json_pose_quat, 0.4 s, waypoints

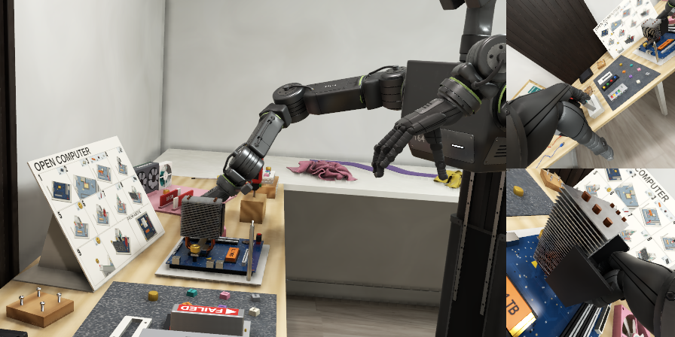R 551 -333 62, 1 0 -100, 95 -33 1, 8, tips 12 25 105, 13 55 105, 6 38 53, -9 35 47, -19 35 43. L 494 295 351, 0 0 -100, -87 50 0, 81, tips 13 10 103, 18 -89 104, 3 -90 105, -11 -90 102, -24 -88 86. Base. Camera 1113 924 513, -47 -86 -20, -88 47 6
{"right": {"position": [0.551, -0.333, 0.062], "rotation": [0.003, 0.814, 0.580, 0.001], "gripper": 0.008, "thumb": [0.012, 0.025, 0.105], "index": [0.013, 0.055, 0.105], "middle": [0.006, 0.038, 0.053], "ring": [-0.009, 0.035, 0.047], "little": [-0.019, 0.035, 0.043]}, "left": {"position": [0.494, 0.295, 0.351], "rotation": [0.000, -0.500, 0.866, -0.002], "gripper": 0.081, "thumb": [0.013, 0.010, 0.103], "index": [0.018, -0.089, 0.104], "middle": [0.003, -0.090, 0.105], "ring": [-0.011, -0.090, 0.102], "little": [-0.024, -0.088, 0.086]}, "base": [0.000, 0.000, 0.000]}

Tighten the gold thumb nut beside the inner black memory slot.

{"right": {"position": [0.552, -0.334, 0.063], "rotation": [0.003, 0.815, 0.580, 0.001], "gripper": 0.011, "thumb": [0.000, 0.025, 0.105], "index": [0.024, 0.056, 0.105], "middle": [0.006, 0.037, 0.056], "ring": [-0.009, 0.034, 0.049], "little": [-0.018, 0.034, 0.045]}, "left": {"position": [0.494, 0.294, 0.351]}}
